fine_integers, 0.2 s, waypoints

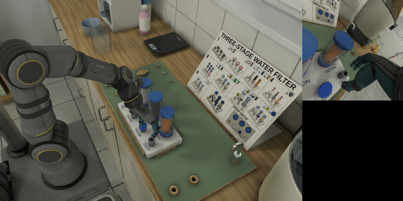R 367 -12 118, 0 1 -100, 35 -94 -1, 46, tips 13 10 104, 18 69 105, 3 69 105. Base. Camera 133 -490 822, 32 61 -72, 89 -46 -1
36703,-1164,11766,-30873,-5509,-7,4587,1294,1038,10420,1827,6907,10534,299,6863,10510,0,0,0

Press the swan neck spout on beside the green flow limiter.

36145,-7788,12685,-30909,-5514,2,4601,1300,1033,10419,1823,6915,10532,303,6909,10505,0,-22,0
